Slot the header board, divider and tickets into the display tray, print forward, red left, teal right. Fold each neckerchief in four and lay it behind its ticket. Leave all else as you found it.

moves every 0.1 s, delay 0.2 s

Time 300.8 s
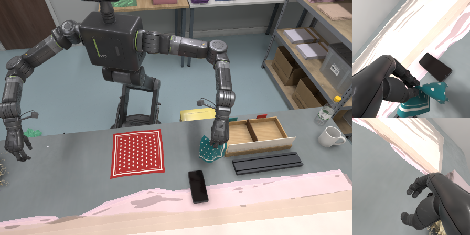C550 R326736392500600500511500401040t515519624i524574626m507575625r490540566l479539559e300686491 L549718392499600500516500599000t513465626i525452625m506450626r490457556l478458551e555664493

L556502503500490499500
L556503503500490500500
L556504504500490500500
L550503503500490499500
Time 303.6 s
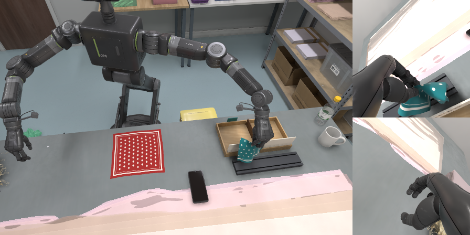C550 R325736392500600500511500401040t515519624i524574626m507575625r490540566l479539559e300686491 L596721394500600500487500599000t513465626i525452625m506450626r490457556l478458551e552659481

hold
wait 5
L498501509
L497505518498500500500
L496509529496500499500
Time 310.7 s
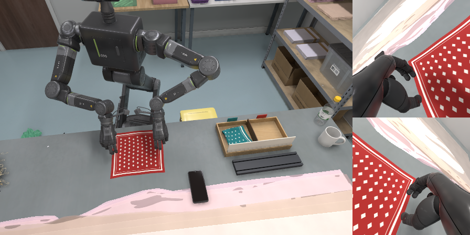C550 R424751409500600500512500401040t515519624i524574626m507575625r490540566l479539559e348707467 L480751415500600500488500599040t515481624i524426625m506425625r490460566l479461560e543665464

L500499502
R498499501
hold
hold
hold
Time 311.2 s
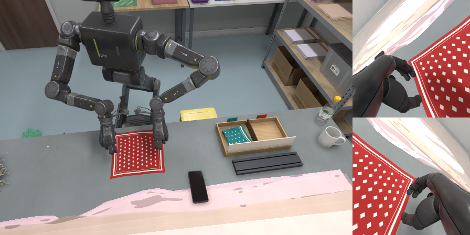C550 R423751409500600500512500401040t515519624i524574626m507575625r490540566l479539559e348707468 L480751415500600500488500599040t515481624i524426625m506425625r490460566l479461560e543665464

R498514501 L498513501
R498528502 L497527501
R497533502 L497532501
R498526501e503507506 L498527500500501500500
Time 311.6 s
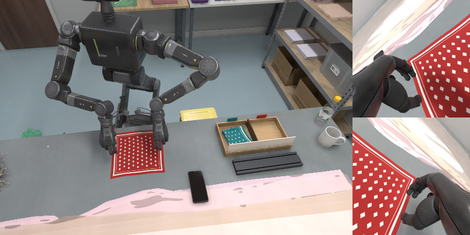C550 R423756409500600500512500401040t515519624i524574626m507575625r490540566l479539559e348709469 L480756416500600500488500599040t515481624i524426625m506425625r490460566l479461560e541668462

R499520501 L499521500
R500516502 L499516501
R499509501 L499508501
hold
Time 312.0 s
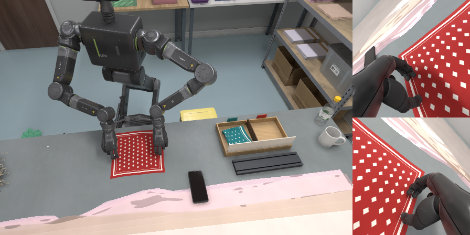C550 R423765409500600500512500401040t515519624i523574626m507575625r490540566l479539559e349711471 L479766415500600500489500599040t515481624i524426625m506426625r490460566l479461560e538672459

Ri500501500
Rt500503500i500497500m500497500 Lt500498500i500502500m500502500
Rt500505500i500495500m500495500 Lt500496500i500505500m500504500
Lm500504500
Rt501504500i500495500m500495500 Li500505500m500504500
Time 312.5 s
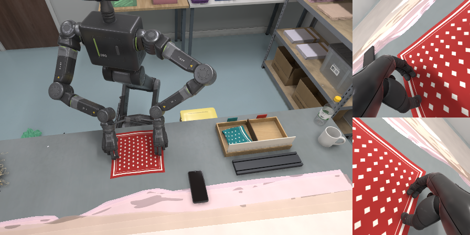C550 R423765409500600499512499401038t514520624i523573625m507573625r490540566l479539559e349712472 L479766415500600500489500599039t514481624i524426625m506427625r490460566l479461560e538672459

Rt501504500i500495500m500495500 Lt501497500i500505500m500504500
Ri500495500m500495500 Lt501497500m500504500
Rt500504500i500495500m500495500 Lt501496500i500505500m500504500
Rt500504500i500495500m500495500 Li500504500m500504500
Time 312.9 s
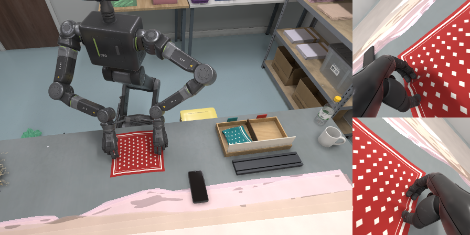C550 R423765410500600500512500401028t515524624i523566625m507567625r490540566l479539559e349712472 L479766415500600500489500599031t514478624i524433625m506432625r490460566l479461560e538672459

Rt500505500i500495500m500495500 Lt500496500i500504500m500504500
Rt500505500i500495500m500495500 Li500504500m500504500
Rt500505500i500495500m500495500 Lt500496500i500504500m500504500
Rt500505500i500495500m500495500 Lt500496500i500504500m500504500
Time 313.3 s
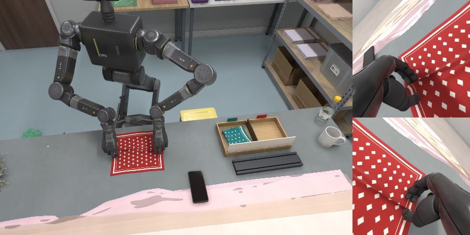C550 R423765410500600500512500401019t515527624i523561625m507561625r490540566l479539559e349712471 L479766415500600500489500599024t515476624i524437625m506436625r490460566l479461560e538672459

Rt500505500i500495500m500495500 Lt500496500i500504500m500504500
Rt501506500i500495500m500495500 Lt501496500i500504500m500504500
Rt501506500i500495500m500495500 Lt501495500i500505500m500504500
Rt501506500i500494499m500495500 Li500505500m500504500
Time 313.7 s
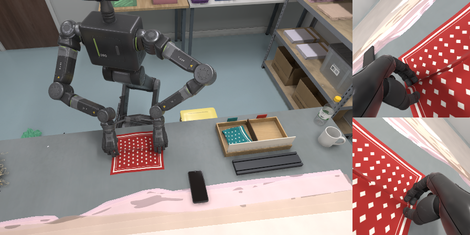C550 R423765410500600500512500401007t514532625i523554626m507554625r490540566l479539559e349712471 L479766416500600500489500599015t514472624i524443625m506442625r490460566l479461560e538672459

Rt500507500m500494500 Lt500495500i500505500m500504500
Rt500508499 Lt500495500i500505500m500505500
Rt501508498i499497499m499497499r500500499 Lt500495500i500505499m500505500
Rt501515496i498494498m499494497r500501498l500500499 Lt500495500m500505500
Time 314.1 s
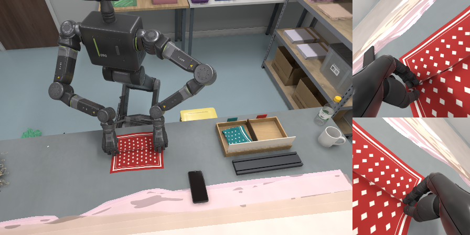C550 R423765410500600500512500401000t514535626i524549625m507549626r490540566l479539559e349712471 L479766415500600500489500599006t515469624i524448625m506447625r490460566l479461560e538672459

Rt502520493i497492496m499491495r500500497l501500497 Lt500495500m500504500
Rt502520493m499491495r500500497 Lt501496499i499501500m500502499
Ri498492497r500500497l501501497 Lt501489497i498504499m499504498r500500498l500499498
Ri498492497r500500497 Lt501484495i497507497m499507496r500500497l501500497
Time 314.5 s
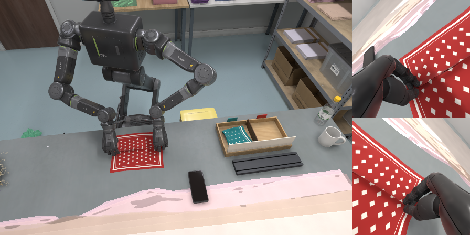C550 R423765410500600500512500401000t514536626i524548625m508549626r490540564l479539558e349712471 L479765415500600500489500599000t515466625i524452625m506451626r490460566l479461560e538672459

Rr500500497l500500498 Lt501483495i497507497m499508496r500500497l501500497
Rr500500497l500500498 Lr500500497l501499497
Rl500500498 Li499506498r500500497l501500498
Rr500501497l500501498 Lt502483494r500500497l500500498
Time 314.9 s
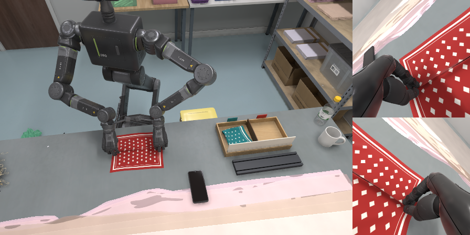C550 R423765410500600500512500401000t515536626i524546624m508549626r490540560l479540554e349712471 L479765415500600500489500599000t515466625i522454624m506452625r490460563l479461557e538672459

Rl500501498 Lr500500497l500500498
Ll500500498
Rr499501499l500501499 Lr500499497l500499498
R498500500 L500498500l500499498
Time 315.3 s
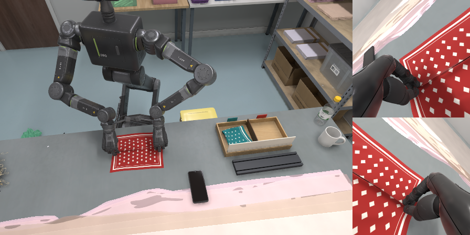C550 R423765410500600500512500401000t515536626i524546624m508549626r490541557l479541552e349712471 L479766415500600500489500599000t515465625i525453625m506452625r490460559l479460554e538672459

R499491498r500502499 L500490499
R500479493 L500477493r499499499l500499499
R502466485r500501499 L500466486
R502461479e507479483 L500461479r500498499e505482503
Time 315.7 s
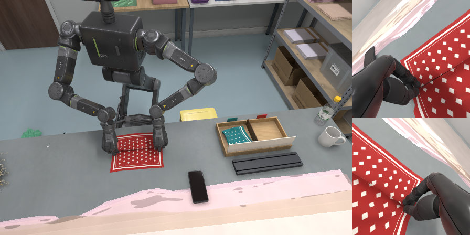C550 R423763409500600500512500401000t515536625i524546624m508549626r490542556l478542551e349711471 L479763415500600500489500599000t516464624i525454624m506453625r490459557l479459552e539671459

R503461474e510476481 L501461474e503482501
R503463471e512476482 L503463470e501484500
R503464470e514477483 L503464470
R503464470e513470482 L503464470
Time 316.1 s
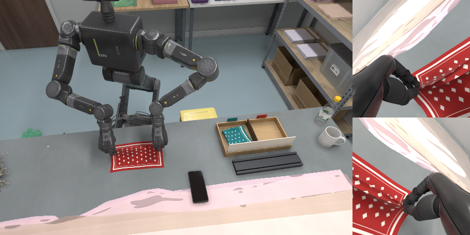C550 R424749400500600500512500401000t515536625i524546624m508549626r490543556l478542551e351704465 L480749406500600500489500599000t516464624i525454624m506453625r490457556l478459551e541665461

R503464471e511459479 L502463470
R503467471e511454480 L502467471
R503475473e515465486 L502475473
R502493481499501499500e513486494 L502493481499500500500
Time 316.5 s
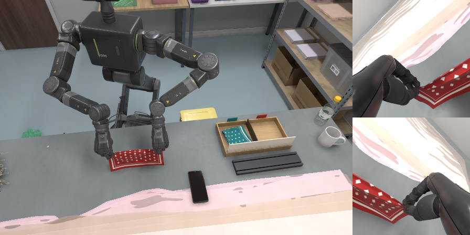C550 R426733386500600500512500401000t515536625i524546624m508549626r490543556l478542551e357687456 L481733391500600500489500599000t516464624i525454624m506453625r490457556l478459551e540658459

R501516494497501499500 L500516494497500500500
R497533508494500499500 L499534509494499499500
R496538521492500499500 L497538521492499499500
R495535530491500499500 L495534530491500499500
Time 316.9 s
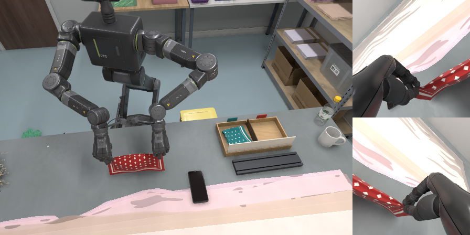C550 R426737381500600497511497401000t515536625i524546624m508549626r490543556l478542551e359687455 L482738387500600497489503599000t516464624i525454624m506453625r490457556l478459551e539660457

R496532536491500499500 L495531536491500499500
R495529538492500499500e480525516 L495529538492500499500e502515505
R495527539493500499500e482523517 L495528539493500499500e500515503
R494525540494500499500e483522518 L495525540494501499500e499516503
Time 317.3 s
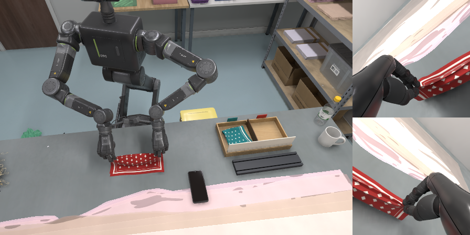C550 R425751394502599484511484402000t515536626i524546624m508548626r490543556l478542551e350698462 L480751400502599485489515598000t516464624i525454624m506453625r490457556l478459551e540668459

R494523543494500499500e484523520 L495523542494500499500e499518504
R494518539495500500500t502518494i498497498m498494496r500500501 L496517539494500500500t501486495i497504498m500504497r499500501e499516503
R495513531496500500500t501508497i500506501m498503498r500499504l501498502 L497513532496500500500t500494498i499495501m500495499r499501502l500501501
R496508520t500496498i500515501m499512499r500498508l501498506 L498507520498500500500t500504499i501486501m500485500r500502505l501502505
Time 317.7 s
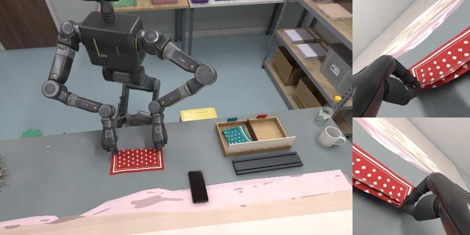C550 R423760410503597476511476404000t515536625i524546624m508549626r490543556l478542551e344707469 L479760416502597476489524597000t515464624i524453625m506453625r490457556l478459551e539674460

Rt500491499m500515500r500499505l501498508 L498503509t500508501i501483501m500484501r500502508l501502508
Rt500489500i500514500m499513500 Lt500510501i500486500m500487501r500501507
Ri500507500m499506500r500500502l500500502 Lt500505501i499493500m500495501
Rt500498500l500500501 Li499498500m500499500r500500502
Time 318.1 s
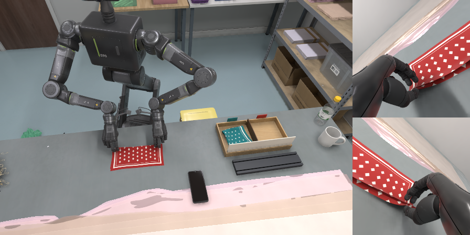C550 R422762415503597474511474404018t515530624i524562625m507564625r490541562l479539559e342709472 L478762421502597475489526596019t515470624i524436626m506436625r490460564l479461558e539677461

Rr500500502
Rr500500502
hold
R499497500r500499501 L500498500
R499486493503500500500 L500492496501500500500
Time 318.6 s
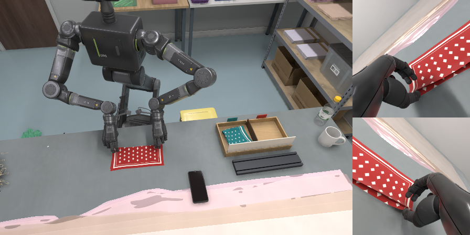C550 R422762415502597474511474404023t515528624i524565625m506565625r490541565l479539560e342709472 L478762421502597475489525596022t515472625i524434626m506435625r490460566l479461559e539677461

R497474485507500501500t500496500i500504500m500504500 L500485492504501500500t500502500i500498500m500498500
R490466481509500501500t500492500i500509500m500509500e495473483 L499478487506504499500t500507500i500493500m500492500
R480466482510500501500 L497476485507509499500t500509500i500492500m500491500
R470465483509500501500 L490480486506519499500
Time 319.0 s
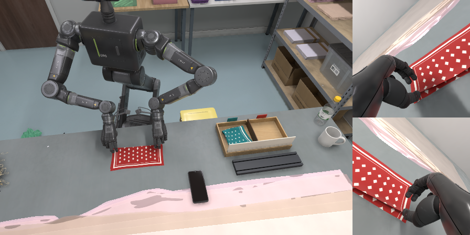C550 R422757412502598479511478403024t515527624i524566625m506566625r490540566l479539560e342706469 L478760419502597477490523597023t515472625i524434626m506434625r490460566l479461559e540675461

R464466484509500501500 L484488489505527498500
R462466484509500501500 L481494492503531498500
R464469485509500501500 L480495492503532498500
R477479490 L480496492503533497500
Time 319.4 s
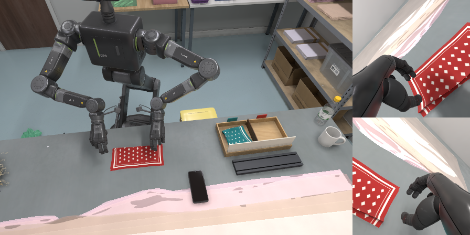C550 R409743405500600493511493401039t515520624i524574625m506574625r490540566l479539560e332693465 L474752413500599486518514597040t515481625i524426626m506426625r490460566l479461559e544667465

R490491496502500500500 L480496492503534497500
L480496492503533498500e492491487
R499499501500500500500 L480495492503532498500e488486481
Re500496498 L484495494502524499500e486484480
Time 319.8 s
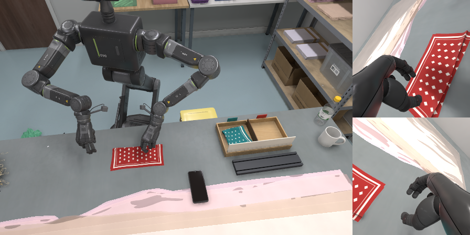C550 R402736401500600500511500401039t515520624i524574625m506574625r490540566l479539560e329689465 L466751410498600491560508579040t515481625i524426626m506426625r490460566l479461559e542663462

L490496496501515499500
L494497499501510499500
L494498500501509499500
L494498500501509499500e483480483
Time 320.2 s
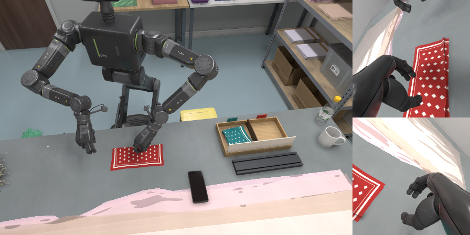C550 R402736401500600500511500401039t515520624i524574625m506574625r490540566l479539560e329687465 L461750408497600494581505558040t515481625i524426626m506426625r490460566l479461559e536656454

R500499501e501498500 L495499499501509499500e484484485
Re501501499 L495498498501509499500e488490489
L493498497501510499500e495503495
Re501502499 L491497497501513499500e501515499
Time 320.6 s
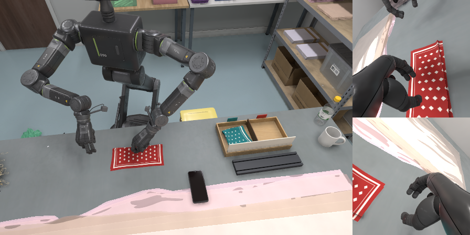C550 R402736401500600500511500401039t515520624i524574625m506574625r490540566l479539560e329687465 L459750407498600496588504548040t515481625i524426626m506426625r490460566l479461559e530650449

L490497498501515499500e502522500
L489497498501516499500e502522500
L489497498501516499500
L490497497502516499500
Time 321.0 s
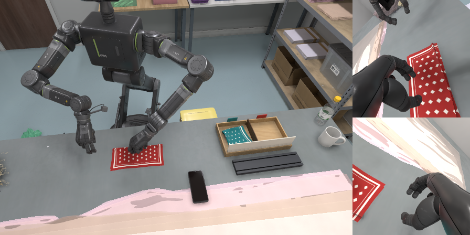C550 R402736401500600500511500401039t515520624i524574625m506574625r490540566l479539560e329688465 L456749405499600498594502534040t515481625i524426626m506426625r490460566l479461559e530655448

L491496498501513499500
hold
L498499501500502500500
hold
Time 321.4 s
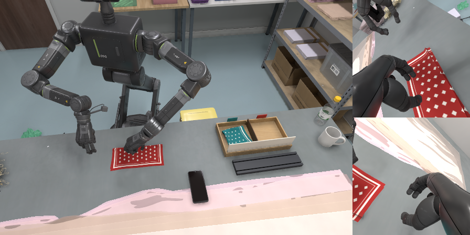C550 R402736401500600500511500401039t515520624i524574625m506574625r490540566l479539560e329688464 L452748404500600500599500512040t515481625i524426626m506426625r490460566l479461559e528661446

hold
L499510501500501500500
L499522502
L499529502
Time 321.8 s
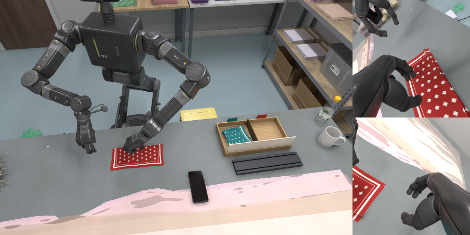C550 R402736401500600500511500401039t515520624i524574625m506574625r490540566l479539560e329688464 L452749404500600500599500511040t515481625i524426626m506426625r490460566l479461559e528661446

L499527502
L499523502499501500500
L500519502
L499514501e494507497
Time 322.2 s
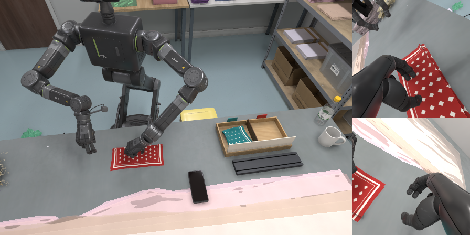C550 R402736401500600500511500401039t515520624i524574625m506574625r490540566l479539560e329688464 L452760404500600501599500510040t515481625i524426626m506426625r490460566l479461559e525669444

L499511501
L499506501
hold
Lt500495500i500503500m500503500
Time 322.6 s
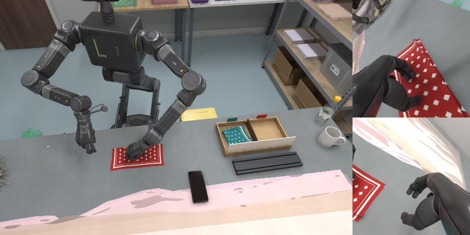C550 R402736401500600500511500401039t515520624i524574625m506574625r490540566l479539560e329688465 L451766404499600500600501509040t515481625i524426625m506426625r490460566l479461559e523671444

Lt500493500i500505500m500505500
Li500505500m500505500
Lt500494500i500505500m500505500
Lt500494500i500505500m500505500
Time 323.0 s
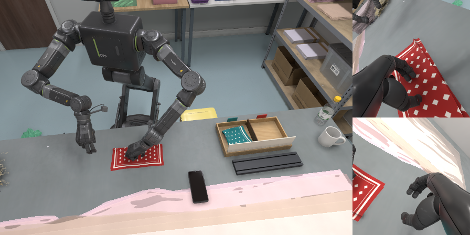C550 R402736401500600500511500401039t515520624i524574625m506574625r490540566l479539560e329688465 L452765404500600500600500510033t515478625i524430626m506429625r490460566l479461559e523671444

Lt500494500i500505500m500505500
Lt500494500i500506500m500505500
Lt500493499i500506500m500505500
Lt500493499i500506500m500505500
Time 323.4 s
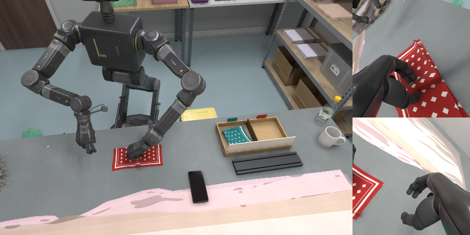C550 R402736401500600500511500401039t515520624i524574625m506574625r490540566l479539560e329688465 L452765404500600500600500510024t515474625i524435626m506435625r490460566l479461559e523671444

Lt500494500i500506500m500505500
Lt500496500i500506500m500505500
Lt500495500i500506500m500505500
Lt500494500i500507500m500505500
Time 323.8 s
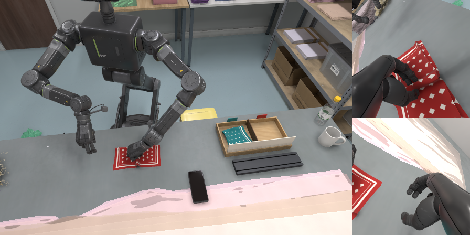C550 R402736401500600500511500401039t515520624i524574625m506574625r490540566l479539560e329688465 L451765404499600500600501509009t515466625i524442626m506442625r490460566l479461559e523671444

Lt500494500i500507499m500505500
Lt500493499i500507498m500506499
Lt500498499m500507499
Lt500495498i499503499m500503499
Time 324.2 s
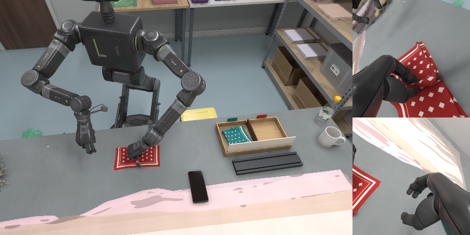C550 R402736401500600500511500401039t515520624i524574625m506574625r490540566l479539560e329688465 L451765404499600500600501510001t515463626i525448626m506446626r490460566l479461559e524671444

Lt501488497i498504499m499504498r500500499
Lt502482495i497506498m499505497r500500497l500500497
Lt502480494i497509497m499507496
Lt502480493r500500497l501500497
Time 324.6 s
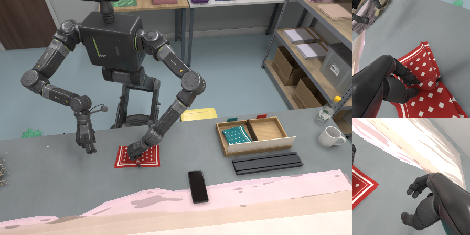C550 R402736401500600500511500401039t515520624i524574625m506574625r490540566l479539560e329688465 L451765404499600500600501510000t514463625i525450626m506448626r490460565l479461559e524671444

Lr500500497l501499498
Lm499509496l501499498
Li496508497r500500497l500500498
Ll500500498
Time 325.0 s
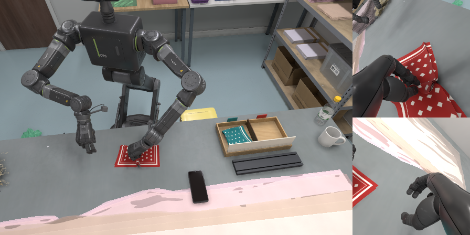C550 R402736401500600500511500401039t515520624i524574625m506574625r490540566l479539560e329688465 L451765404499600500600501510000t514462625i525451625m506448626r490460561l479460555e524671444

Lr500499497l500500498
Ll500499498
L500499502r500499498
L500493502r500499498l500499499
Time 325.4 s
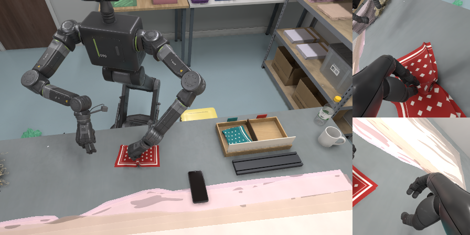C550 R402736401500600500511500401039t515520624i524574625m506574625r490540566l479539560e329688465 L451765404499600499600501510000t513462625i524450626m506448626r490459558l479460552e524671444

L500483502501499500500l500499499
L500471501500498500500r500499499
L501462502500494500500r499498499
L502457504500488500500
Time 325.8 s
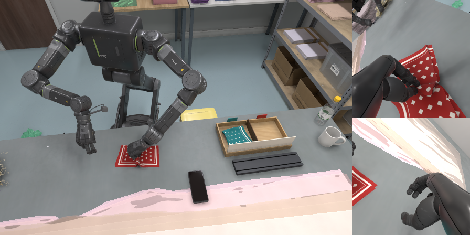C550 R402736401500600500511500401039t515520624i524574625m506574625r490540566l479539560e329688465 L452760404499600500599500511000t513462625i524451625m506448626r490458556l478458551e525668445

L503454504500483500500e517474515
L504453504500480500500e520482520
L505452504501478500500e522486523
L505452505501477500500
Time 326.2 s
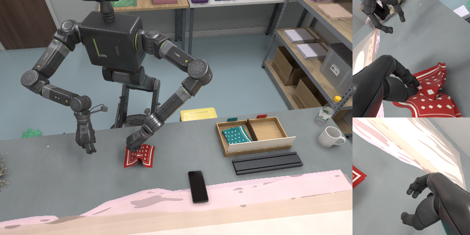C550 R402736401500600500511500401039t515520624i524574625m506574625r490540566l479539560e329687465 L453742405500600500595501531000t513462625i524451625m506448626r489457556l478458551e533657451

L504452504500477499500
L503451504500477499500
L503457504501480500500
L503466503501484500500
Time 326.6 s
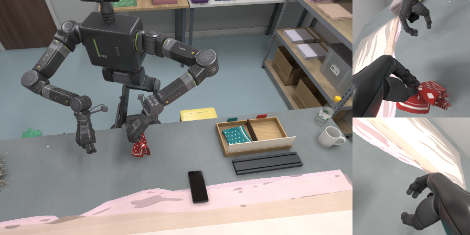C550 R402736401500600500511500401039t515520624i524574625m506574625r490540566l479539560e329688464 L455723407500600500581500559000t513462625i524451625m506448626r489457556l478458551e539652459

L502478502500490500500
L500489502500495500500
hold
hold
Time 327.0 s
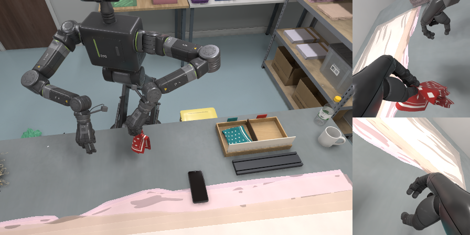C550 R402736401500600500511500401039t515520624i524574625m506574625r490540566l479539560e329688465 L457713407500600500570500571000t513462625i524451625m506448626r489457556l478458551e541651462

L499499501
hold
hold
hold
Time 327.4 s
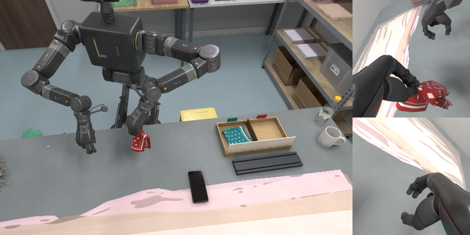C550 R402736401500600500511500401039t515520624i524574625m506574625r490540566l479539560e329688464 L457713407500600500570500571000t513462625i524451625m506448626r489457556l478458551e541650462

hold
hold
hold
hold
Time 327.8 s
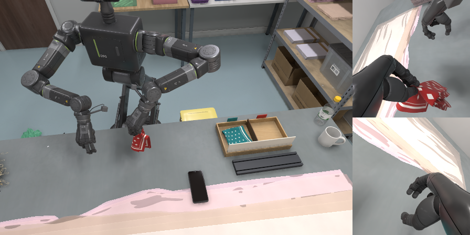C550 R402736401500600500511500401039t515520624i524574625m506574625r490540566l479539560e329688465 L457713407500600500570500571000t513462625i524451625m506448626r489457556l478458551e541650462

hold
hold
hold
hold
